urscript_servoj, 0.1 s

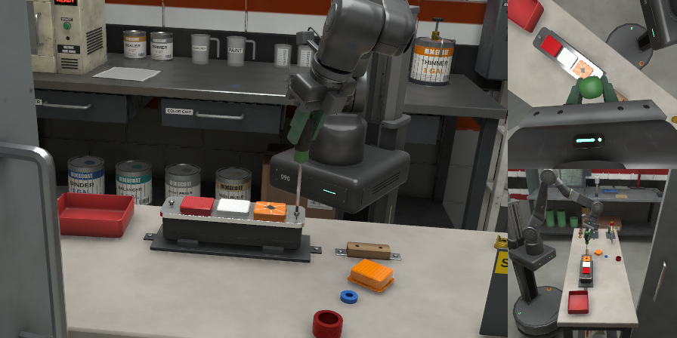R joints -37 30 85 -14 83 145, 463 155 233, -10 -38 -92, -97 25 0, 32. Torso joints 527. Base. Camera 1318 695 546, -75 -56 -36, -62 79 5
servoj([-0.6435, 0.5261, 1.4901, -0.2510, 1.4495, 2.5394])
rq_move(180)
set_torso([0.527])
set_base([0.000, 0.000, 0.0000])

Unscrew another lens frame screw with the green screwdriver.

servoj([-0.6858, 0.4747, 1.5941, -0.3519, 1.3119, 2.2671])
rq_move(255)
set_base([0.000, 0.000, -0.0001])
